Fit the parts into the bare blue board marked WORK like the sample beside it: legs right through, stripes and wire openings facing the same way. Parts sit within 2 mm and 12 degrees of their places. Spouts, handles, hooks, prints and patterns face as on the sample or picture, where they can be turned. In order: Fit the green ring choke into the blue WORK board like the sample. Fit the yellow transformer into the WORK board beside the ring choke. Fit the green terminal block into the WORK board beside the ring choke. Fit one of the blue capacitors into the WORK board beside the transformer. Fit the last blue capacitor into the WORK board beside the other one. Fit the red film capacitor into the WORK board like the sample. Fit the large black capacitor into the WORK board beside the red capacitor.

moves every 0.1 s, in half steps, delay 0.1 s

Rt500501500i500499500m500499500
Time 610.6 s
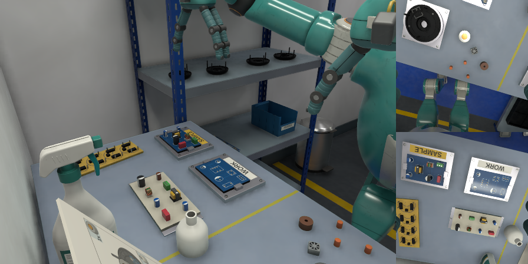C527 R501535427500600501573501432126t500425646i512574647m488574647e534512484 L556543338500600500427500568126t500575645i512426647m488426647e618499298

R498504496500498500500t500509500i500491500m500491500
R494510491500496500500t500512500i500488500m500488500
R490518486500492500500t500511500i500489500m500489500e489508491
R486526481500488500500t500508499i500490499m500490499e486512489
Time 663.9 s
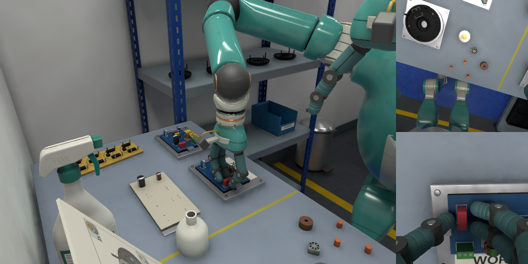C527 R516604393498600502444497583018t500482646i512517647m488517647e518517460 L556543338500600500427500568126t500575645i512426647m488426647e618499298

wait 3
R500498500
R494484501500504500500
R486472500500512500500t500497500i500503500m500503500
R461472501500530500500
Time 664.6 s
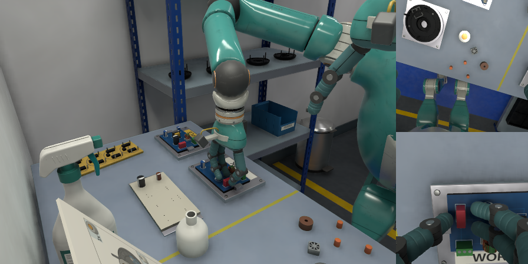C527 R514601393498600502447497585019t500482646i512518647m488518647e519517461 L556543338500600500427500568126t500575645i512426647m488426647e618499298

R438478501499550502500
R420486503497564501500
R410492504497572501500
R405498504499576502500
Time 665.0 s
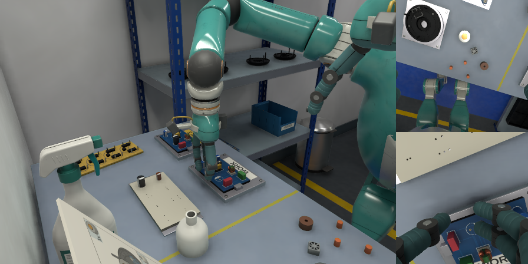C527 R501597394499600501483499599024t500479646i512520647m488520647e519517462 L556543338500600500427500568126t500575645i512426647m488426647e618499298

R404500505500576500500e489500472
R404502505499576502500
R409504506499574502500
R417504504499566502500
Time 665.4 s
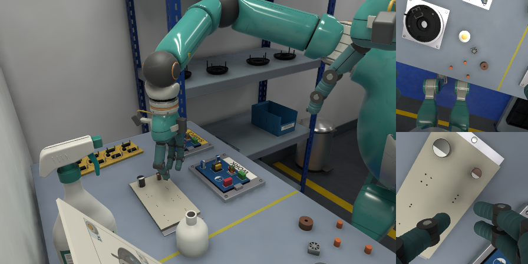C527 R480598395500600501541499591024t500479646i512520647m488520647e517516456 L556543338500600500427500568126t500575645i512426647m488426647e618499298

R428506502499558502500
R447510502499542502500
R467510503499526502500
R485508502500512500500
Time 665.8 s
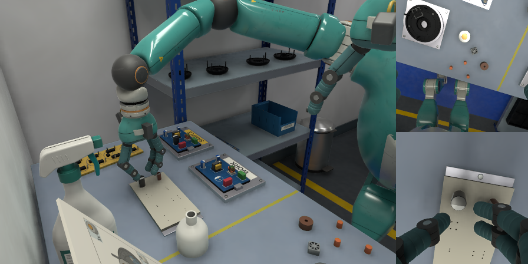C527 R465600395500600500573500568024t500479646i512520647m488520647e514517446 L556543338500600500427500568126t500575645i512426647m488426647e618499298

hold
R500500500
hold
hold
R500506500
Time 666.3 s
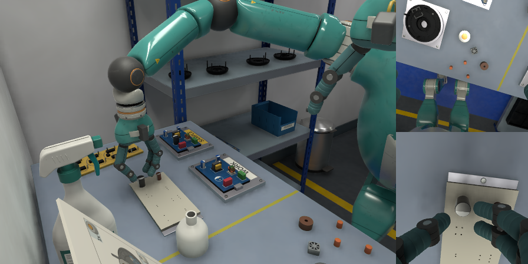C527 R465600395501600500574499567024t500479646i512520647m488520647e514517445 L556543338500600500427500568126t500575645i512426647m488426647e618499298

R500514500
R500518500
R500516500t500501500i500499500m500499500
R500512500
